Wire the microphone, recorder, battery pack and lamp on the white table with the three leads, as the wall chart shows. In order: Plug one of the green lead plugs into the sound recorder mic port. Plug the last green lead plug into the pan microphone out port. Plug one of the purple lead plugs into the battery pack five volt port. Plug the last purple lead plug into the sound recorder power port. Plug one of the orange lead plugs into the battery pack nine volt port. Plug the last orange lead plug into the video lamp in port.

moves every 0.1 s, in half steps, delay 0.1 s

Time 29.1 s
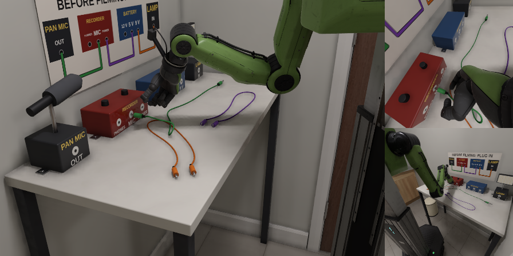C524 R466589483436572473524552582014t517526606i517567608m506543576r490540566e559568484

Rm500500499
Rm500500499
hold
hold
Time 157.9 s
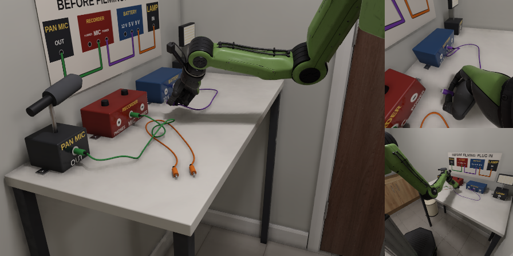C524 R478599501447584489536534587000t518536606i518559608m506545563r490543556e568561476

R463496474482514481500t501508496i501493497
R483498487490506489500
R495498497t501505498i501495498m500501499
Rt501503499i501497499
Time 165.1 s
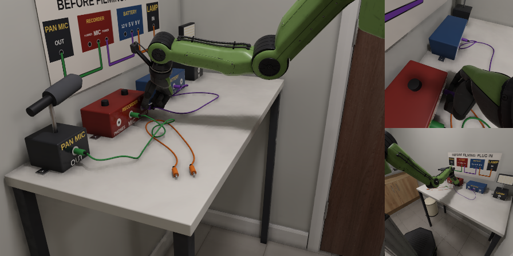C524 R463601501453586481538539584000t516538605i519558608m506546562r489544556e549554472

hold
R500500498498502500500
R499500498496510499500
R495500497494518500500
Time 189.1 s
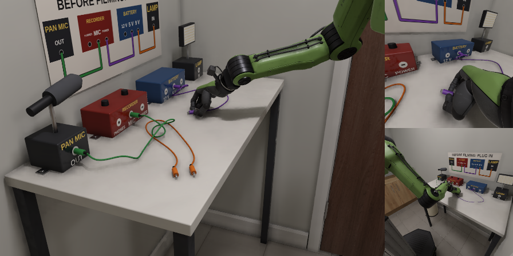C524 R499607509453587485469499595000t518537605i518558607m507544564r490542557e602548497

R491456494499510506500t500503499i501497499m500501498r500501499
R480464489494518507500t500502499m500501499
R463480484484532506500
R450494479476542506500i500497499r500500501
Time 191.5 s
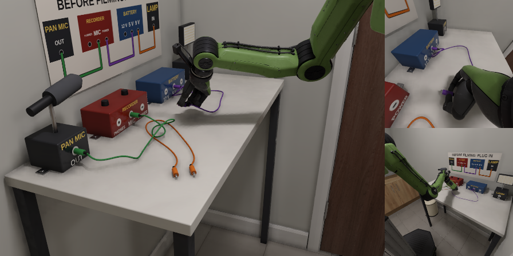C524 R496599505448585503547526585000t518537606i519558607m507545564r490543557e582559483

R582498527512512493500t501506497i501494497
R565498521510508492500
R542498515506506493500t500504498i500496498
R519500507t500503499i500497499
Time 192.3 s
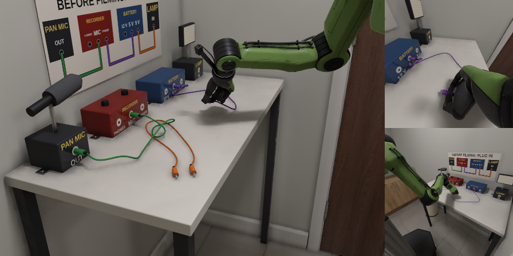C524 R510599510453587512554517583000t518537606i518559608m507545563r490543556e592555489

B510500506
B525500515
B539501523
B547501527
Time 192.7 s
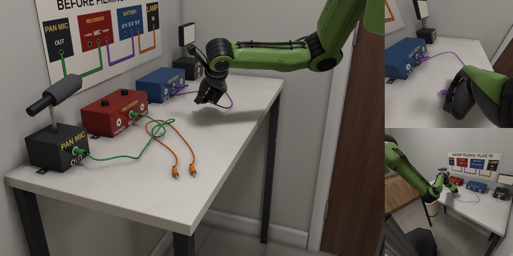C524 R501599507452587511551517584000t518537606i518559608m507545563r490543557e586555489

B547501526
B538501521
B522500513
hold
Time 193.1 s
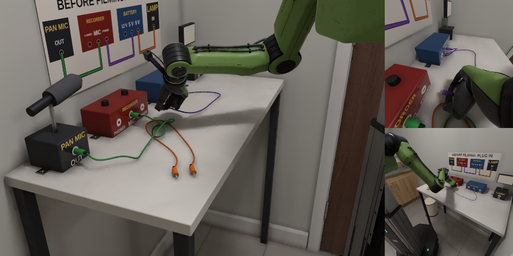C524 R473600497453588508545517588000t518536606i518559608m507545563r490543557e560555486

R510496501
hold
hold
hold
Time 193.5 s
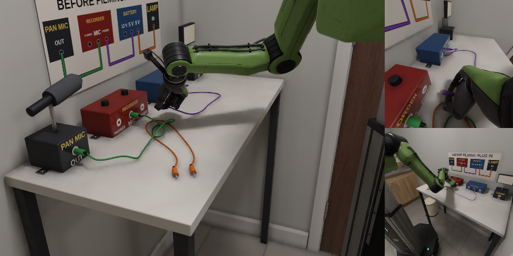C524 R474599497452587508545517588000t518537606i518559608m507545563r490543557e558555485

hold
hold
hold
hold
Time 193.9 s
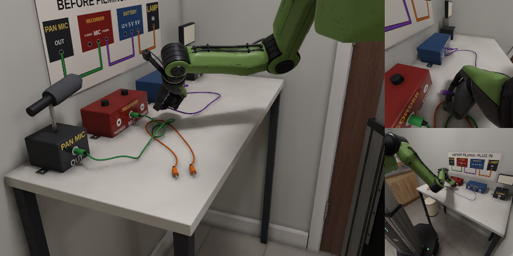C524 R474599497452587507545517588000t518537606i518559608m507545563r490543557e558555485

hold
hold
hold
hold
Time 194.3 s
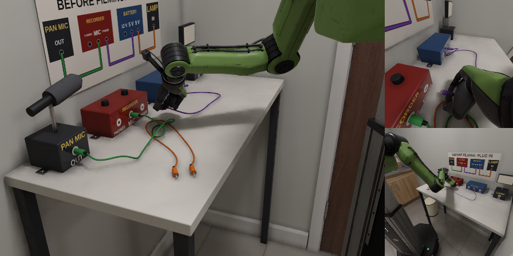C524 R474599497452587507545517588000t518537606i518559608m507545563r490543557e558555485

hold
hold
R484504506500502500500t501507497i501494497m500500501
R470506513498504501500t502510495i502490495
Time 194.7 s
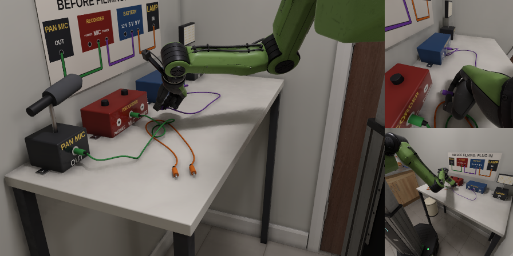C524 R473599497452587507545517588000t518537606i518558608m507545563r490543557e557555485

R466506514
R468506512498502500500r500500499
R477502511t501510494m500500499
R486500507
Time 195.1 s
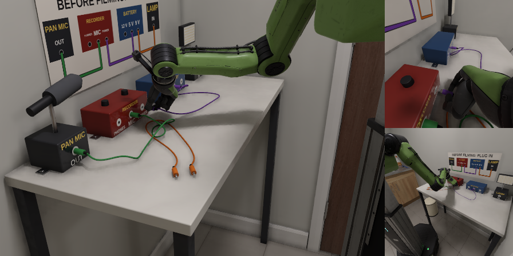C524 R467601500452588507547518587000t519537606i519558608m507545564r490543556e552556483

R493500504
R498500501
R500498500500500502500
hold
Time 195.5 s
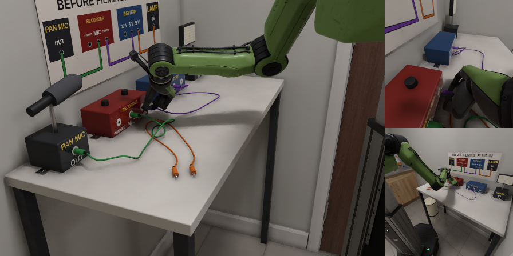C524 R465601501452587507546518587000t519537606i519558608m507545563r490543556e550556483

hold
hold
hold
R498500500501496494500
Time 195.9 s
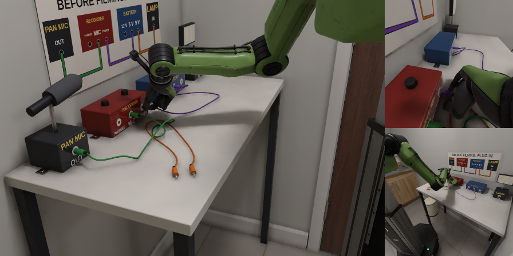C524 R465601501452587507546519587000t519537606i519558608m507545563r490543556e550556483

R498500501501490488500
R496500501
R494500500
R494500500
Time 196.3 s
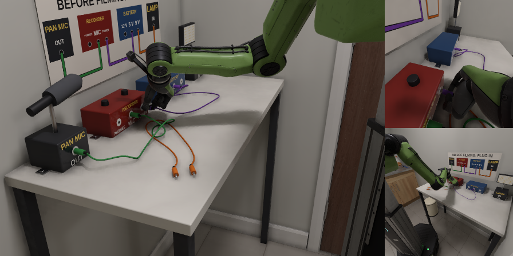C524 R465601501456590506544516589000t519537606i518558608m507545563r490543556e548556482

R493498502500502500500t501511494i502489493
R491498502t501513493i502487492
R489500503t502515491i503485490
R487500503500502502500t503517489i503482488
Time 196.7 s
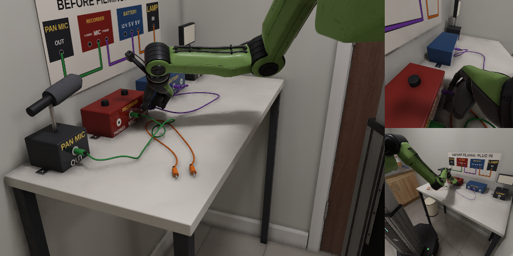C524 R464601502457590506545516588000t517538606i525559608m507545563r490543556e547556482

R485496500t504519487i498480485
R487498501500502500500t506521486i502479484
R489500503i505479485
R486500505t507521486
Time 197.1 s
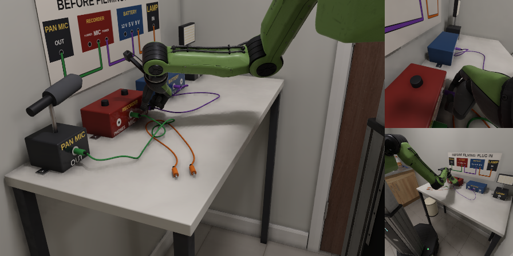C524 R463601501456590506546516587000t515538605i518559608m507545563r490543556e546556482

R484502504500500502500
R485500502500502502500
R485498502500502502500
R485496502
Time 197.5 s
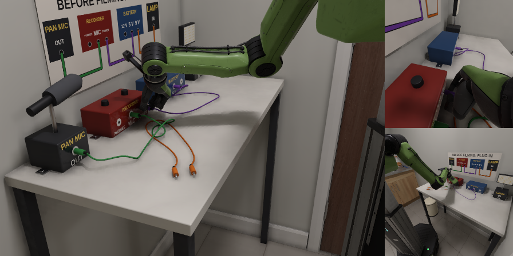C524 R463601501456590506547517587000t516538605i518559608m507545563r490543556e545556481

R484494504
hold
R484494506
R488496505500498498500
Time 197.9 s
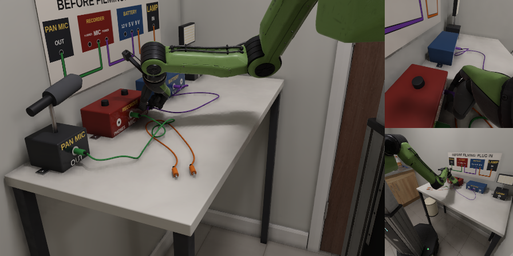C524 R462601502456590506547517586000t516538605i518559608m507545563r490543556e545556481

R490496506
R488498505
R488500505
R489500503500500502500
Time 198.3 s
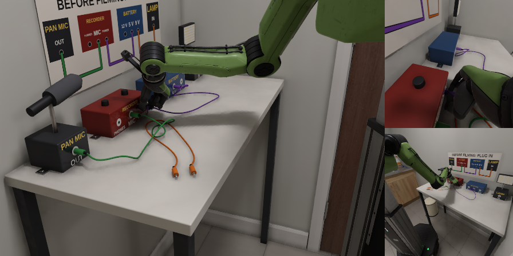C524 R462601502457590506547517587000t516538605i518559608m507545563r490543556e544556481

R487498503
hold
R487498503500500502500
hold
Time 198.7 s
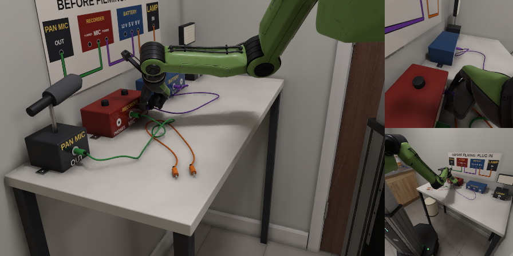C524 R462601502456590506547517587000t516538605i518559608m507545563r490543556e544556481

hold
R496498501502496500500t507520487
R502496499504490501500
R506496500504486501500
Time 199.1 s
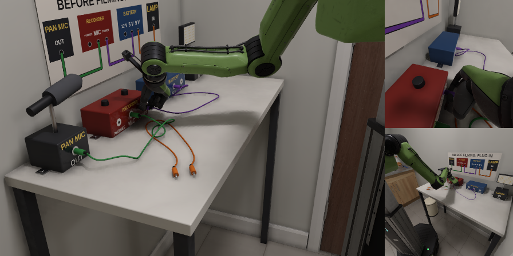C524 R462601502456590506545517588000t516538605i518558608m507545563r490543556e545556481

R506496500504484499500
hold
R504496499
R504498499
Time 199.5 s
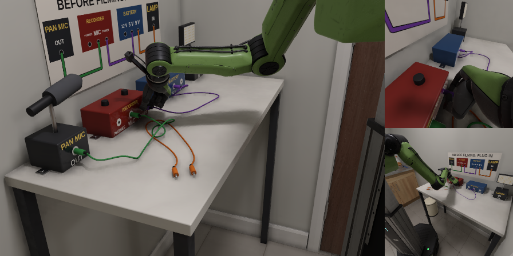C524 R463601502456590504538514592000t518538606i518558608m507545563r490543556e548555483

hold
hold
hold
hold
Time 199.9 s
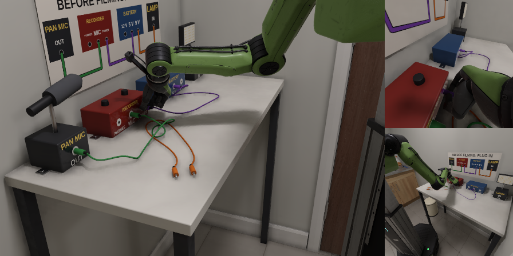C524 R463601502456590504538514592000t518538606i518558608m507545563r490543556e548555483

Rt503512493i503488492
Rt500501499i500499499
Rt499499500i499501500
R500496498t499497500i497502499
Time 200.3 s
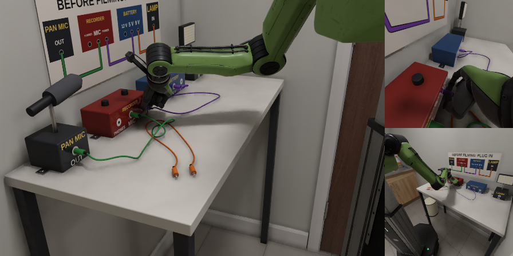C524 R463601502456590504538514591000t518537606i519559608m507545563r490543556e549555483

Rt500496502i499503500
Rt500493500i499506499m500499502r500499502
Rm500499506r500499505
Rm500498507r500497506
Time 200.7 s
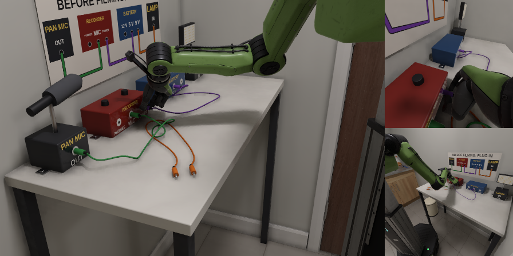C524 R463600502456590504538514591008t518531606i518565608m507544565r490542558e549555483

Rt499498500i500501500m500499507r500498506
Rm500500506r500499505
R502494499i500499500r500500504
R507484498502500500500
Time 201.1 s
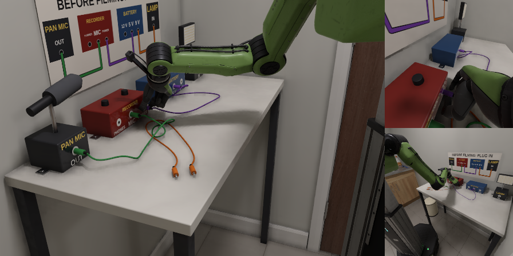C524 R463600502456590504538514591010t517529606i518566608m507543573r490540564e549555483

R514472495504500499500t500497500i500502500
R523462489504502499500
R535458482507498498500t499495500i499505500
R548464473507488496500
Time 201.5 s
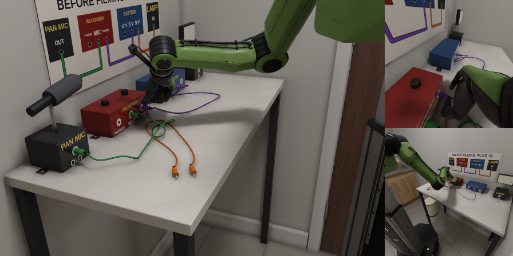C524 R468593499457590508538511592014t517526606i517568608m507543574r490540566e552554486

R554474464508476492500t500498500
R554490456507460489500
R552502451505448489500
R550510449505442487500
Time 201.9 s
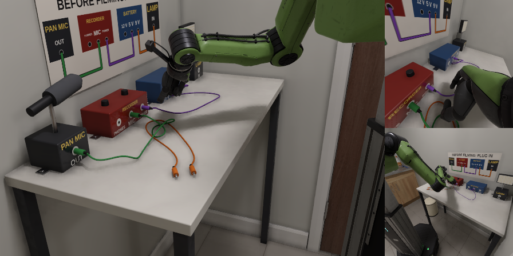C524 R479590492460592503517505598018t517524606i517570608m507543574r490540566e561551490

R549510446503440486500
R549510446503442486500
R549512444503440486500
R552512443501440488500
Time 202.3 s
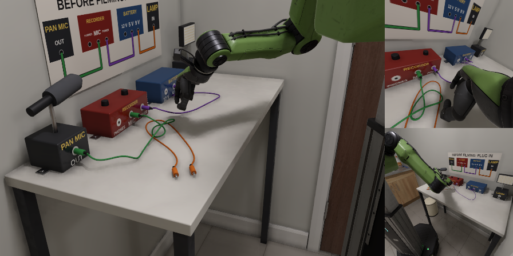C524 R491592479473596490469501595018t517524606i517570608m507543574r490540566e576542498

R554512442501440490500
R554512442499440489500
R557512438499440489500
R560514435496440491500
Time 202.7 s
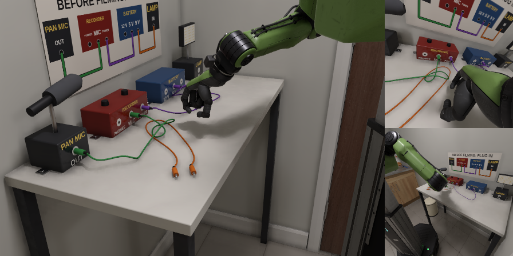C524 R501594469485597482435505576018t517524606i517570608m507543574r490540566e583534502

R563516431491440494500
R570516427488442497500
R567514432485450500500
R552508449487464503500
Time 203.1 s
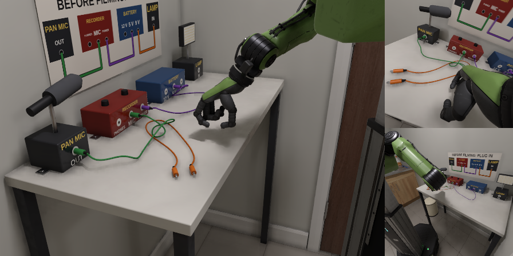C524 R517597452500596472408511538018t517524606i517570608m507543574r490540566e594527502

R533504469491478502500
R514502487
hold
hold
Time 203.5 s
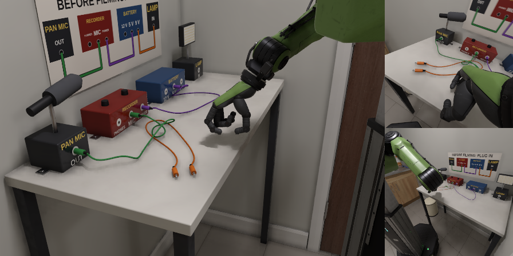C524 R521598447502595468405511528018t517524606i517570608m507543574r490540566e597525502

hold
hold
hold
R500500502
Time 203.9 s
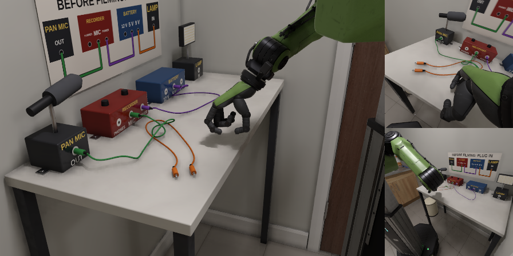C524 R521598448502595468405511528018t517524606i517570608m507543574r490540566e597525502

hold
R500500500
hold
hold
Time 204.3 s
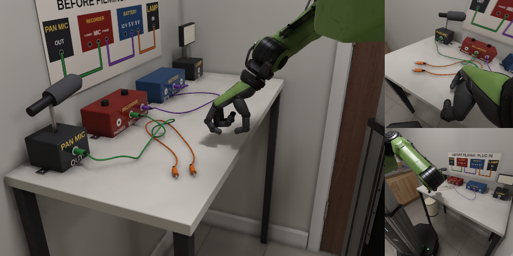C524 R521598448502595468405511528018t517524606i517570608m507543574r490540566e597524503

B500500503
B500500514
B500500532
B500500549
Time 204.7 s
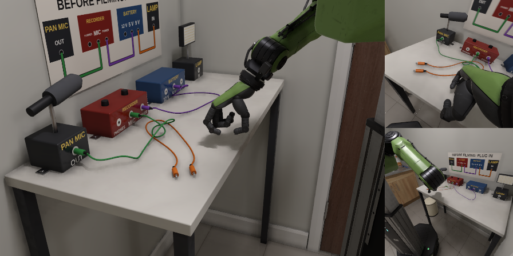C524 R520598446503595468404511526018t517524606i517570608m507543574r490540566e595524503

B500500561
R499500498500498500500 B500500567
B500500567
B500500562
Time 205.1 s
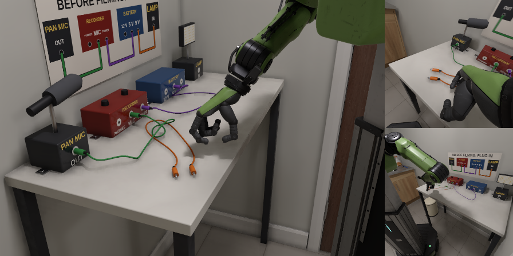C524 R510598432509595469401511505018t517524606i517570608m507543574r490540566e572524502

B501500552
B501500538
R500500500 B500500520
hold
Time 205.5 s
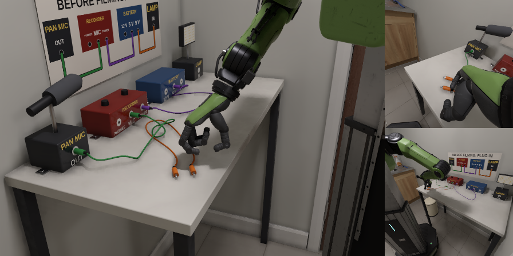C524 R506598422513595471401511493018t517524606i517570608m507543574r490540566e559524500

R501500502500502500500
R502500500
R500500498500500500500
hold
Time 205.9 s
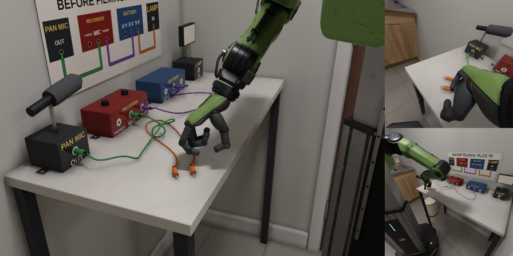C524 R507598423513595471401511494018t517524606i517570608m507543574r490540566e559524500

R500500500
hold
hold
hold
